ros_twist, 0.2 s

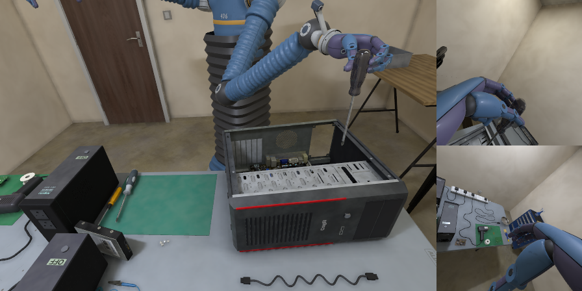R 871 11 627, 0 0 -100, 100 0 0, 116, tips 15 -27 139, 23 111 142, 6 111 142, -11 111 137. L 502 891 439, 84 48 -23, 49 -87 -5, 28, tips 15 -21 146, 24 -63 142, 7 -63 142, -10 -36 58. Camera 1057 1095 598, -50 -67 -55, -76 64 -9

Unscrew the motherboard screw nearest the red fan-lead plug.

right_twist: {linear: {x: 0.000, y: -0.001, z: 0.000}, angular: {x: 0.00, y: 0.00, z: 0.00}}
right_gripper: {position: 0.116}
right_thumb: {thumb_x: 0.000, thumb_y: 0.000, thumb_z: 0.000}
right_index: {index_x: 0.000, index_y: 0.000, index_z: 0.000}
right_middle: {middle_x: 0.000, middle_y: 0.000, middle_z: 0.000}
right_ring: {ring_x: 0.000, ring_y: 0.000, ring_z: 0.000}
left_twist: {linear: {x: 0.001, y: 0.001, z: -0.046}, angular: {x: -0.07, y: -0.02, z: 0.01}}
left_gripper: {position: 0.012}
left_thumb: {thumb_x: 0.001, thumb_y: 0.005, thumb_z: 0.004}
left_index: {index_x: 0.000, index_y: 0.000, index_z: 0.000}
left_middle: {middle_x: 0.000, middle_y: 0.000, middle_z: 0.000}
left_ring: {ring_x: 0.000, ring_y: 0.000, ring_z: 0.000}
